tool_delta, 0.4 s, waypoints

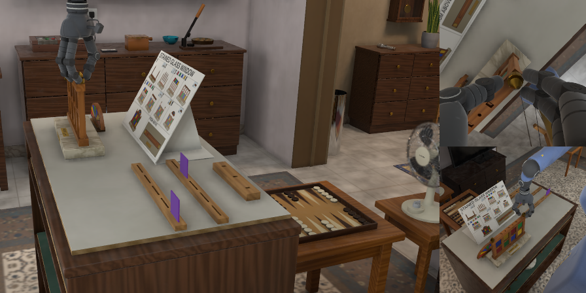R -395 348 1554, 0 100 0, -51 -1 -86, 27, tips 0 -26 176, 15 24 178, -15 23 177. Base. Camera 610, 1 34 94, 100 -4 0

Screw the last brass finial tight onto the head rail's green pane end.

R499501500500500412499t500500500i500500500m500500500 B500500500
